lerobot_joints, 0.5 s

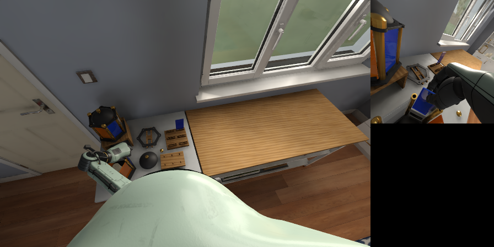R joints -47 18 75 -41 -94 109, 544 287 919, 20 7 -98, 49 -87 4, 0, tips 19 47 149, 31 66 150, 9 65 150, -14 51 67. Torso joints 818. Base. Camera 101 -13 1787, 56 -10 -82, -18 -98 0
{"j1.pos": -47.2, "j2.pos": 17.8, "j3.pos": 74.7, "j4.pos": -40.8, "j5.pos": -94.0, "j6.pos": 109.2, "grip.pos": 0, "thumb_x.pos": 19.4, "thumb_y.pos": 47.1, "thumb_z.pos": 148.7, "index_x.pos": 30.9, "index_y.pos": 65.6, "index_z.pos": 150.2, "middle_x.pos": 8.7, "middle_y.pos": 65.2, "middle_z.pos": 150.2, "ring_x.pos": -14.2, "ring_y.pos": 51.0, "ring_z.pos": 67.1, "t1.pos": 817.9, "forward.pos": 0.0, "left.pos": 0.0, "turn_left.pos": 0.0}

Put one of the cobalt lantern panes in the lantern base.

{"j1.pos": -48.9, "j2.pos": 18.1, "j3.pos": 73.7, "j4.pos": -41.6, "j5.pos": -93.9, "j6.pos": 109.5, "grip.pos": 1, "thumb_x.pos": 20.3, "thumb_y.pos": 59.7, "thumb_z.pos": 144.6, "index_x.pos": 29.6, "index_y.pos": 60.1, "index_z.pos": 148.1, "middle_x.pos": 7.9, "middle_y.pos": 58.3, "middle_z.pos": 147.0, "ring_x.pos": -14.3, "ring_y.pos": 51.0, "ring_z.pos": 67.0, "t1.pos": 817.9, "forward.pos": 0.0, "left.pos": 0.0, "turn_left.pos": 0.0}
